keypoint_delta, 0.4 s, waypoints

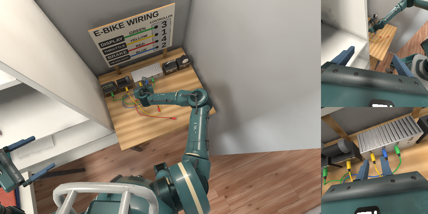R -127 936 438, -20 69 70, 96 0 28, 32. L -422 584 21, 57 56 60, 65 13 -74, 110. Base. Camera 1836, -1 95 30, 100 1 0

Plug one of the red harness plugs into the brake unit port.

R500481452575505522577505476 L500500500 B500500500
